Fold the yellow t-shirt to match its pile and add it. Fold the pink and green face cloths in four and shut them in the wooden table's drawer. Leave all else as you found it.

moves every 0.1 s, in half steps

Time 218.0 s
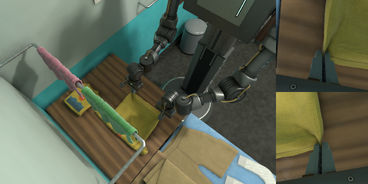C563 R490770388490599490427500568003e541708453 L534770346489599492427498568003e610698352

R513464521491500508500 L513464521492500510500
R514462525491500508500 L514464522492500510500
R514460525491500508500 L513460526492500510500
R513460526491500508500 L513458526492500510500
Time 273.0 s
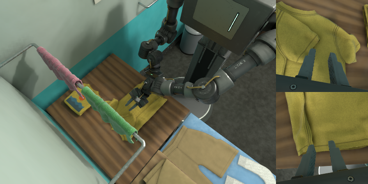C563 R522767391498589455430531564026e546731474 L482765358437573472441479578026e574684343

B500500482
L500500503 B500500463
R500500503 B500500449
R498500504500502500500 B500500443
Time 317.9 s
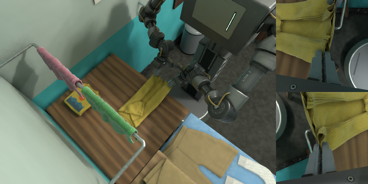C563 R527764414475590465438457434004e510717503 L547764396444583501562542567004e592693325

R500476508493500507500 L501472504491500508500
R502478509493500507500 L500472503493500507500
R496482501 L501482501496500504500
R500496500
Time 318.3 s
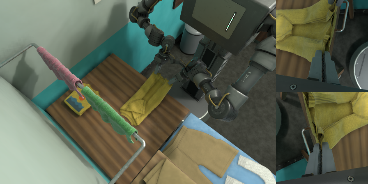C563 R527760416472588461441452436004e500713498 L547759397440580497560548564004e593695326

hold
hold
hold
hold
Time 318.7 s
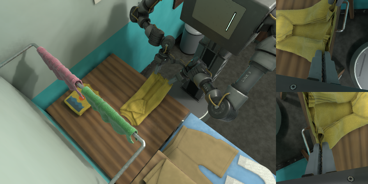C563 R527759416472588461441452436004e501713498 L547758397440580497560548564004e593695326

R501498499
hold
hold
hold
R491490487 L491490490
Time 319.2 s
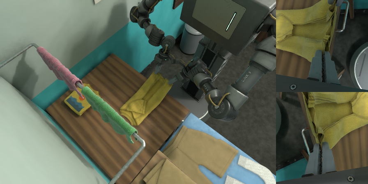C563 R527759416471588461441452436004e501713498 L547758397440580497560548564004e593695326

R480482475499500501500 L481482479500502503500
R475478472 L479480473501502504500
R472476469497500503500 L472478472500502506500e474456477
R470480470e523514498 L470484470501500504500e477456478
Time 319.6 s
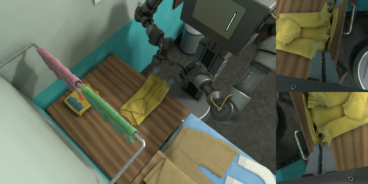C563 R523756410471587461441451436004e509717502 L543754392438578497559549564004e592690322

R468482467497502503500e526516490 L469486469e480452478
R468486464499500501500e556528490 L469488466503500500500e496466477
R467488463501500499500e580538482 L469490466
R464488463503500497500e587540465 L468490464503500497500
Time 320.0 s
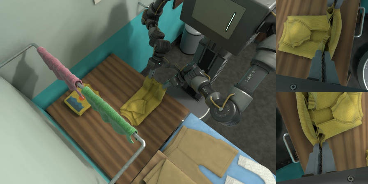C563 R516753403472587460441452436004e522723500 L536752385437578499559549564004e590683317

R460488461504502499500e571532450 L465492461504500496500
R457492461e554524441 L461494460
R457494461504500499500e540516437 L460494461503500497500
R460496461503500497500e530512435 L461496460503500497500
